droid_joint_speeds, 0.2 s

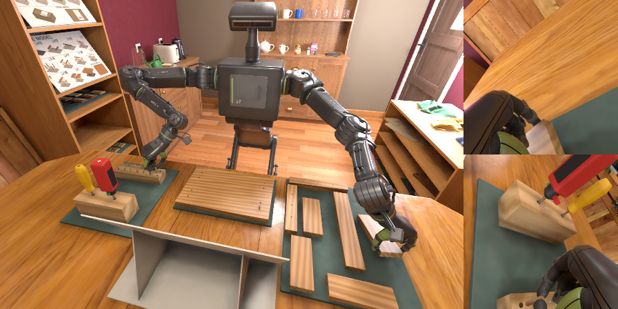R joints 101 57 -122 127 41 -90 109, 435 -311 846, 0 -19 -98, 83 -55 11, 0, tips 17 36 106, 19 54 108, 7 44 69, -10 40 61, -21 39 55. L joints 69 39 -64 46 33 -97 102, 578 506 818, 0 1 -100, 16 -99 -1, 36, tips 15 -12 125, 15 -83 126, 6 -43 69, -10 -40 61, -21 -40 56. Torso joints 357. Base. Camera 1055 164 1397, -81 -20 -56, -24 97 0

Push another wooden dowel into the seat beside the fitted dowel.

[0.09, -0.22, 0.18, 0.17, 0.07, -0.04, -0.20, 1.00, 0.000, 0.000, 0.000, 0.000, 0.000, 0.000, 0.000, 0.000, -0.014, 0.000, 0.005, -0.003, 0.000, 0.000, 0.000, 0.08, 0.27, 0.09, 0.58, 0.04, -0.40, -0.03, 0.77, 0.000, 0.000, 0.000, 0.000, 0.000, 0.000, 0.000, 0.000, -0.010, 0.000, 0.000, 0.000, -0.001, -0.006, -0.008, -0.005, 0.000, 0.000, 0.00]
